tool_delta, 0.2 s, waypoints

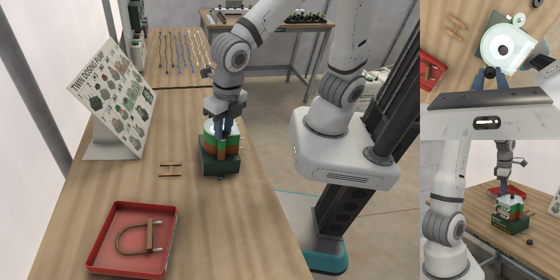R 49 415 526, 0 100 1, 75 0 66, 25. Base. Camera 575, 2 64 77, 100 -3 0

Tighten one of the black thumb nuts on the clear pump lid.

R500500500500500500515 B500500500
